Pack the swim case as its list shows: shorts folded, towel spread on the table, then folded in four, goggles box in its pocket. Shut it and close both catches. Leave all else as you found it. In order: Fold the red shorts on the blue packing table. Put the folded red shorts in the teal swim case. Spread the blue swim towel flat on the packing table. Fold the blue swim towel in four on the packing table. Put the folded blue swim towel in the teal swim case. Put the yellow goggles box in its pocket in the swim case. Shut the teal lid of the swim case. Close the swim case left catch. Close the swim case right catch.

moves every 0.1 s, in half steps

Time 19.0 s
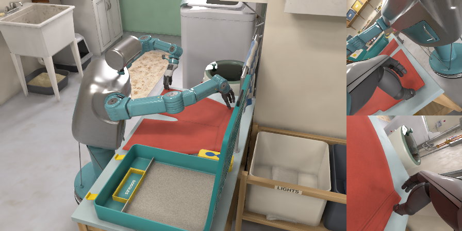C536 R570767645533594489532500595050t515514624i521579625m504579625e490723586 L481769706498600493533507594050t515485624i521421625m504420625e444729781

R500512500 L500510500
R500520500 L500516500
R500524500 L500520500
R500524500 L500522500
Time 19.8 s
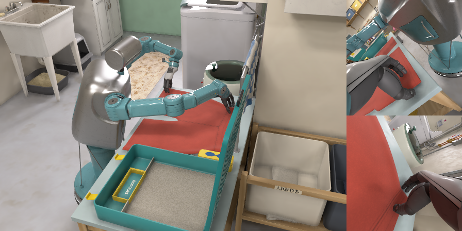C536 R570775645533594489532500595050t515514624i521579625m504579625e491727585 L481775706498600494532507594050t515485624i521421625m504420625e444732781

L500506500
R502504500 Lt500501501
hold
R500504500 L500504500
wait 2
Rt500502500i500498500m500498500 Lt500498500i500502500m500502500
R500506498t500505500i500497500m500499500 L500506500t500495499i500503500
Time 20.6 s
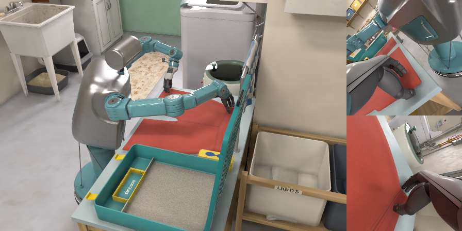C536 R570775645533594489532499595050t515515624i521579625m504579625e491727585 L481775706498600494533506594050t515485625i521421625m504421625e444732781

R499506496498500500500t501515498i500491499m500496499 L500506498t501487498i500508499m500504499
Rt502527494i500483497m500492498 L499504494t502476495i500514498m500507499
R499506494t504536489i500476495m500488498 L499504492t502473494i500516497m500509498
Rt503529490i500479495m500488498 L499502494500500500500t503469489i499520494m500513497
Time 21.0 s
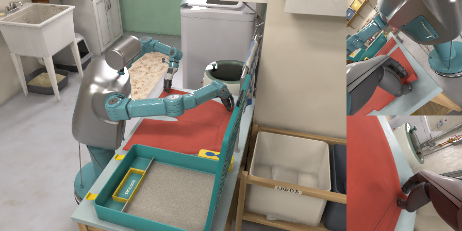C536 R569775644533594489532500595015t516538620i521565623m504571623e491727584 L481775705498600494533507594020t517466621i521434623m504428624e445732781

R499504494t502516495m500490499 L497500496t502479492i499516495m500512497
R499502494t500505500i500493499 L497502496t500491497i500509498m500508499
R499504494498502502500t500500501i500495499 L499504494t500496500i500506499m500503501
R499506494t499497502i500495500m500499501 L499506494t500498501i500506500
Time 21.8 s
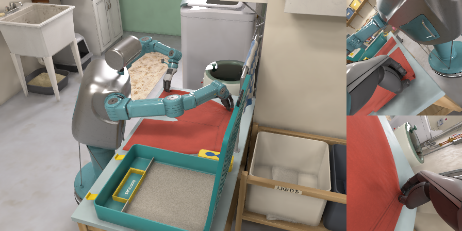C536 R569775643532594488533500594006t516541622i521560624m504562624e490727583 L480775704499600494532506594002t516458621i521442623m504441623e445732781

R500510490t501508498i500492498m500496499 L499506494t500493498i500507498m500502500
R499508492t502514494i499488496m500494498 L499506494t502483493i499513495m500505499
R499508492t502516493i499486495m500493498 L499506494t502479491i499516494m500506498
R501506492t503523488i499481492m500492497 L499504494502500502500t503477489i499518493m500507498
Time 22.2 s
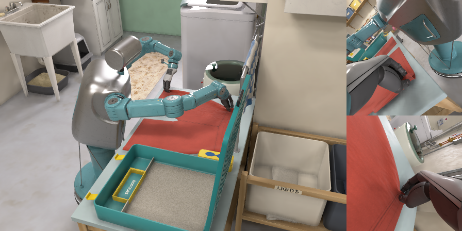C536 R568775642532594488533501594000t516544621i520558624m504557623e490727581 L480775703498600494532506594000t516457621i520443624m504444623e446732780

R500506490496500501500i499480492m500493497 L499504494t503476488i499519492
Rt504524487i499480491m501493497 L499506494t503475487i499520491m500507497
R501506492t504525487i500479491 L499506496t504474487i500521491
hold
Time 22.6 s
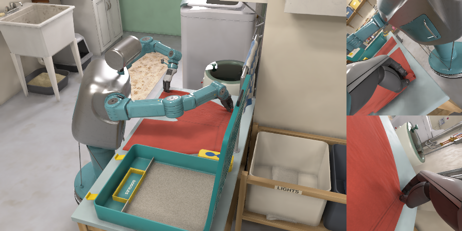C536 R568775640532594487533502594000t514544621i517558624m504555623e490726581 L480775702498600495532505595000t516456621i524445624m504445623e447731780

R501506496m500493497 Lm501507497
Rt505526486i501478490 L500504500t504474486m501508497
R500508498
R500508498498500502500m501492497 L500506500i495518491
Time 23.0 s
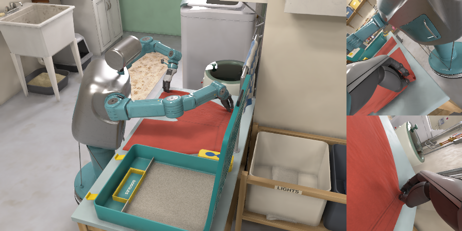C536 R568775640533594487533501594000t516545621i521558625m504554623e490726581 L480775702498600495532505595000t515456621i525446624m504445623e447731780

Ri498478490
hold
Ri497478490 Li499520490
Li501521490m501509496
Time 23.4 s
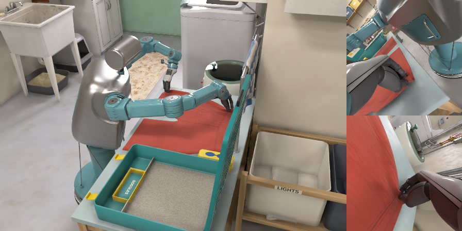C536 R568775640532594487533502594000t517545621i523557625m505554623e490726581 L480775701498600495532505595000t512455621i520445624m504445623e447731780

Rt502526486
hold
hold
R499504496i497478490m500493496 L497494492
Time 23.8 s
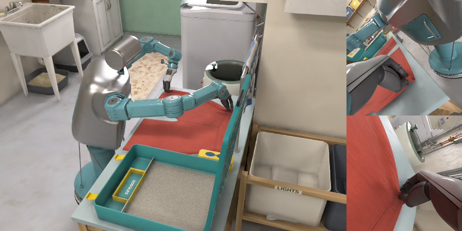C536 R568775640532594487533502594000t517545622i523557625m505554623e490726581 L480775701498600495532505595000t512455621i520445624m504445623e447731780

R497498492 L495482485502500500500
R498490488 L492468477
R498482488t503524488i499479491m500494498 L491460473t507474486
R496478489502500500500t503517492i500483493m500496498 L489454469502500500500
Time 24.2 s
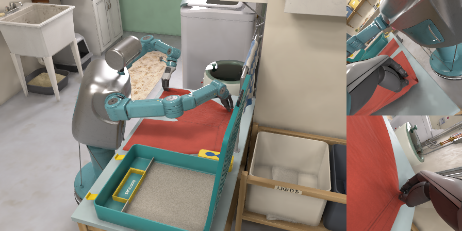C536 R567772638532594487533502594000t517545622i525556625m504554624e489725579 L478768697498600496532504595000t512455621i520445624m504445623e449728778

R496478489t501511496i499488496m500498500 L488450468e515466481
R496476487t500510496i495490496 L488446464502500500500
R494472487 L488444464
R496472487 L487444462
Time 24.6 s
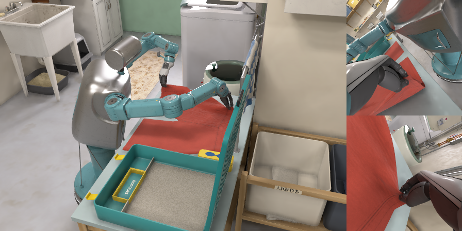C536 R566767635532594487533502594000t515545622i522557625m504554624e488723577 L475756689499600498532503595000t512455621i520445624m504445623e452721774

R495474485 L487442462502500500500
R495474485500498500500 L487442462e515458469
R496474487502498500500 L487444462e513458469
R496474487 L488446464502500498500e509460470
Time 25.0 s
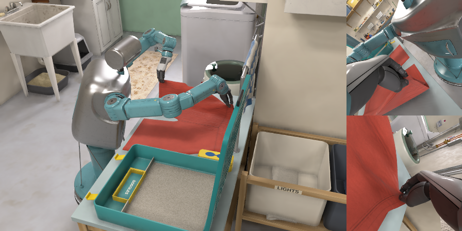C536 R565761632532594488532501595000t515545622i522557625m504554624e487721574 L473744681499600499532501595000t512455621i520445624m504445623e456713767

R496478487 L488450466
R496478489 L489452469
R496480490t502510496 L489458473
R499484492 L492464477500500500500
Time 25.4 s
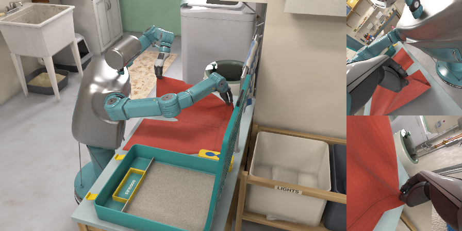C536 R565757630532594488532501595000t515545622i522557625m504554624e486719572 L470735675500600500532500595000t512455621i520445624m504445623e458707761

R499488492 L495472481
R499492494 L496484489
L499494496
L500498500500500500500
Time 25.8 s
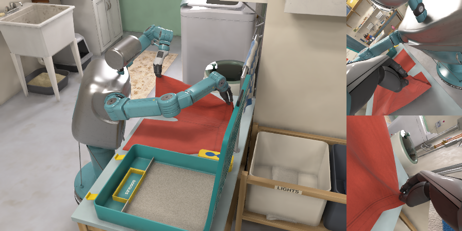C536 R564755629532594488532501595000t515545622i522557625m504554624e485718572 L470731673500600500532500595000t512455621i520445624m504445623e458704758

L500500500
hold
hold
hold
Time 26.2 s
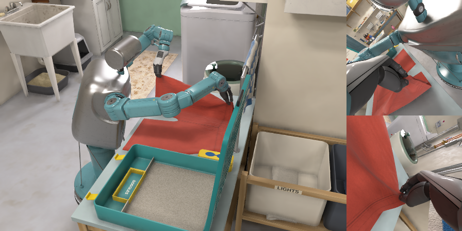C536 R564755629532594488532501595000t515545622i522557625m504554624e485718572 L470731673500600500532500595000t512455621i520445624m504445623e458704758

hold
hold
hold
hold
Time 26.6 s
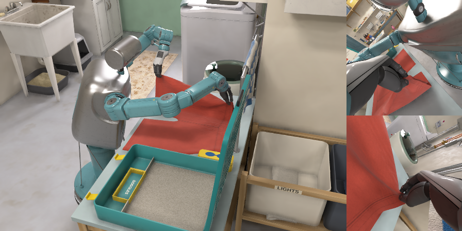C536 R564755629532594488532501595000t515545622i522557625m504554624e485718572 L470731673500600500532500595000t512455621i520445624m504445623e458704758

hold
hold
hold
hold
B498495500
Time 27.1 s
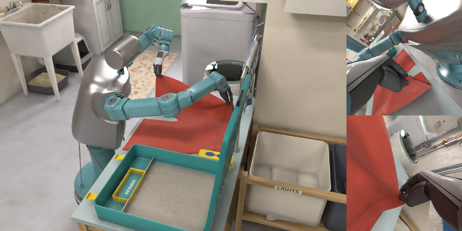C536 R564755629532594488532501595000t515545622i522557625m504554624e485718572 L470732672500600500532500595000t512455621i520445624m504445623e458704758

B493486500
B488474500
L497498496502500500500 B483462500
R500500498 B479453500
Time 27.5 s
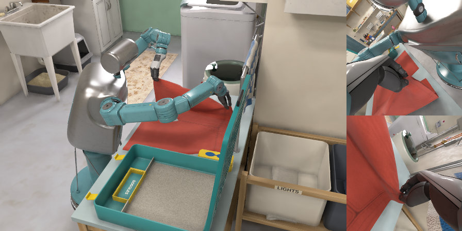C536 R560755615532594488532501595000t515545622i522557625m504554624e482718561 L465731659500600500532500595000t512455621i520445624m504445623e455704747

B476448500
L500500498 B474445500
B475446500
B477449500
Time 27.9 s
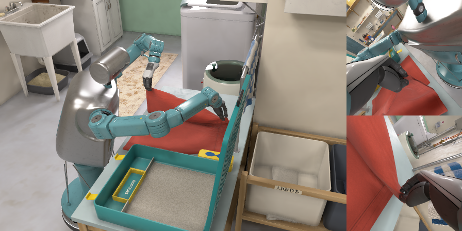C536 R551755590532594488532501595000t515545622i522557625m504554624e473718536 L457731633500600501532499595000t512455621i520445624m504445623e446704722

B479455500
B483464500
B488475500
B494487500
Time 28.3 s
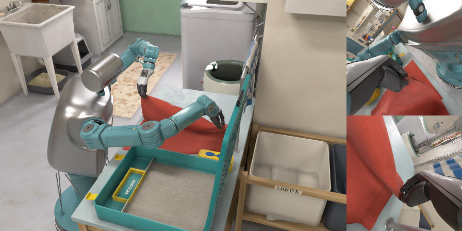C536 R546755575532594489532501595000t515545622i522557625m504554624e467718518 L451731618500600501532499595000t512455621i520445624m504445623e440704705

hold
hold
hold
hold
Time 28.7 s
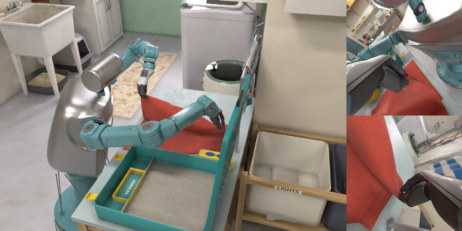C536 R546755575532594488532501595000t515545622i522557625m504554624e467718518 L451731618500600501532499595000t512455621i520445624m504445623e440704704

hold
hold
hold
hold
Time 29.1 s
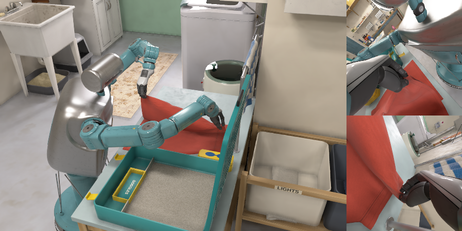C536 R546755575532594488532501595000t515545622i522557625m504554624e467718518 L451732618500600501532499595000t512455621i520445624m504445623e440704704

hold
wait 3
R499500496504500499500 L493506481506500497500
R497500492508500497500 L485512460511500496500
R496502489511500496500 L478518443517500495500
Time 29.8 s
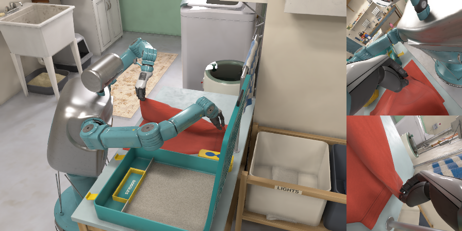C536 R546755574533594492532497595000t515544622i522557625m504554624e466719516 L449733613502600506532493594000t512455621i520445624m504445624e441702700

R496502487511500496500 L477524437521500492500e512458429
R493504485513500496500 L474530431523500492500e510456415
R493504481515500493500 L473536426525500492500e516468402
R492506479517500495500 L473542426525500490500e518482393
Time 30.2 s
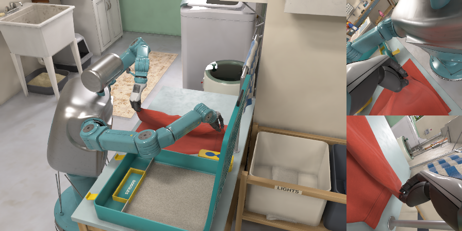C536 R544756571537593501532486594000t515544622i522557625m504554624e464722508 L444740599508597524532475591000t512455621i520445624m504445624e445694682

R492506479517500495500 L471546426525500490500
R490510479517500495500 L472552430519500493500
R488510478517500493500 L474556433513500496500
R490514477513500496500 L478560441510500496500
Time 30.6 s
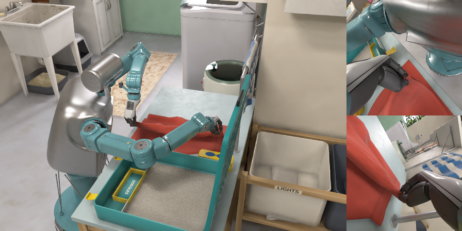C536 R542758567541591513531473591000t515544622i522557625m504554624e459727500 L439751585512592537530461587000t512455621i520445624m504445624e446692660

R490518477 L481562447510500496500e495506426
R490528479502500500500 L482562452508500497500e498516431
R490534479 L485558458508500497500e508532440
R491536483498500500500 L488552466506500497500e509536448
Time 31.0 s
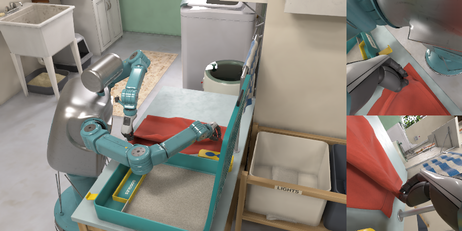C536 R540764563541590514531472591000t515544622i522557625m504554624e456731495 L435764575514589543529455584000t512455621i520445624m504445624e447697645

R494528487 L489542473504500497500e501522459
R495516493 L493526485502500498500
hold
hold
